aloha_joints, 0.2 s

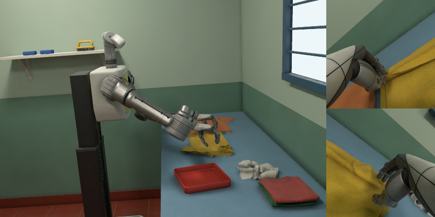R joints 55 35 -90 115 -1 -87 105, 589 -30 862, 30 0 -95, 95 0 30, 42, tips 14 22 134, 25 80 136, 7 80 136, -12 81 131. L joints 11 41 -34 105 -9 -46 60, 655 302 834, 42 0 -91, -91 1 -42, 0, tips 18 -45 132, 25 -60 135, 6 -60 135, -11 -55 131. Torso joints 753. Base. Camera 336 -1795 1482, -1 98 -22, 100 -1 -7
[0.198, 0.717, -0.590, 1.829, -0.166, -0.794, 1.039, 0.00, 0.018, -0.045, 0.132, 0.025, -0.060, 0.135, 0.006, -0.060, 0.135, -0.011, -0.055, 0.131, 0.956, 0.603, -1.578, 1.998, -0.024, -1.526, 1.825, 0.41, 0.014, 0.022, 0.134, 0.025, 0.080, 0.136, 0.007, 0.080, 0.136, -0.012, 0.081, 0.131, 0.753, 0.000, 0.000, 0.000]

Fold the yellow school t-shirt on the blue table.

[0.198, 0.718, -0.589, 1.830, -0.165, -0.795, 1.040, 0.00, 0.019, -0.057, 0.128, 0.023, -0.050, 0.131, 0.006, -0.056, 0.133, -0.011, -0.055, 0.131, 0.973, 0.603, -1.543, 2.075, 0.086, -1.582, 1.801, 0.40, 0.014, 0.022, 0.134, 0.025, 0.080, 0.135, 0.007, 0.080, 0.135, -0.012, 0.080, 0.131, 0.753, 0.000, 0.000, 0.000]
